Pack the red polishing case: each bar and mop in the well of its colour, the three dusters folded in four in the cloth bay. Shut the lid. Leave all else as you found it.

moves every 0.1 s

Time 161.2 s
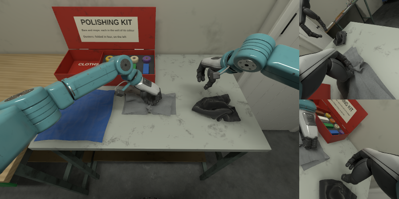C552 R553601349500600500475500597027t515526624i521568626m504568625e616555279 L501631346500600500400500500001t515457622i521442624m504440624e433572296 E500552

hold
Lt502492497i500506498
hold
L500501500i500507498
L500500500
L500499500
L500496500
L500492500
L500490500
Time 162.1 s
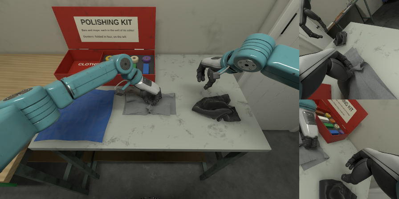C552 R553601349500600500475500597027t515526624i521568626m504568625e616555279 L501629346500600500400500500001t515457622i521443624m504440624e432571296 E500552

L500490500
L500491500e497492503
L500490500e497492503
L500490500e498494503
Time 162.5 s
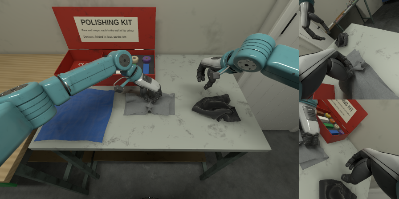C552 R553601349500600500475500597027t515526624i521568626m504568625e616555279 L501625346500600500400500500001t515457622i521443624m504440624e431569297 E500552

L500491500e498496502
L500491500e498497502
L500491500
L500493500
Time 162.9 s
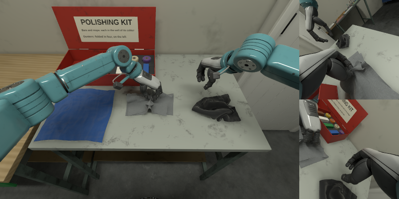C552 R553601349500600500475500597027t515526624i521568626m504568625e616555279 L501621346500600500400500500001t515457622i521443624m504440624e430567297 E500552

L500496500
L500498500
hold
hold
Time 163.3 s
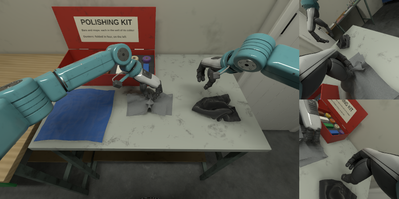C552 R553601349500600500475500597027t515526624i521568626m504568625e616555279 L501620346500600500400500500001t515457622i521443624m504440624e429567298 E500552

hold
L500498500t502488496i499509497m500504499
L500496500t502487495i499510496
L500491500500501500500
L500488500t502486494i500511496m500505498
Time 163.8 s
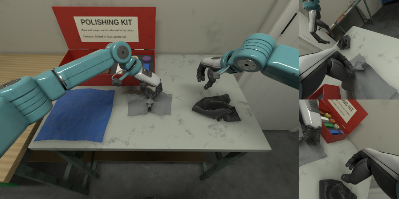C552 R553601349500600500475500597027t515526624i521568626m504568625e616555279 L501617346500600500400500500000t515457622i520443624m504441624e429566298 E500552

L500485500
L500484500
L500484501
L500485500
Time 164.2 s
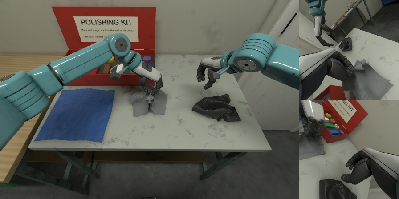C552 R553601349500600500475500597027t515526624i521568626m504568625e616555279 L501611346500600500400500501000t515457622i521443625m504441624e428563299 E500552

L500485500
L500484500
L500484500
L500485500
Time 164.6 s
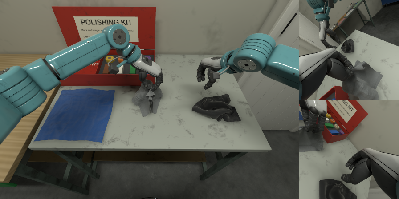C552 R553601349500600500475500597027t515526624i521568626m504568625e616555279 L501605346500600500400500501000t515457622i521443625m504441624e427560299 E500552

L500484500
L500484500
L500485500
L500485500
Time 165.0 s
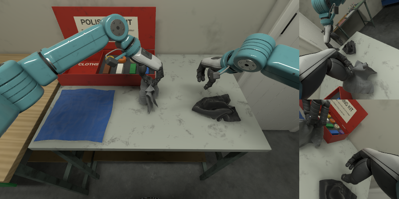C552 R553601349500600500475500597027t515526624i521568626m504568625e616555279 L501598346500600500400500501000t515457622i521443625m504441624e427558300 E500552

L501485500e498489502
L500486500
L500489500
L500493500
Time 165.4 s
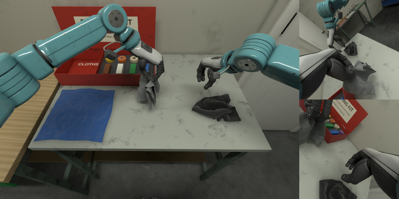C552 R553601349500600500475500597027t515526624i521568626m504568625e616555279 L502593346500600500400500501000t515457622i521443625m504441624e427554301 E500552

hold
hold
hold
hold
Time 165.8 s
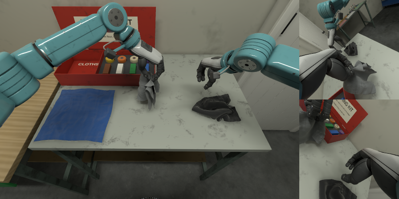C552 R553601349500600500475500597027t515526624i521568626m504568625e616555279 L502593346500600500400500501000t515457622i521443625m504441624e427554301 E500552

hold
hold
hold
hold
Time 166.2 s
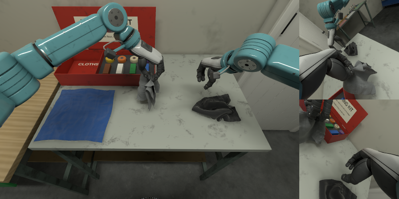C552 R553601349500600500475500597027t515526624i521568626m504568625e616555279 L502593346500600500400500501000t515457622i521443625m504441624e427554301 E500552

hold
hold
hold
L497499500500498500500
L493498498500495500500
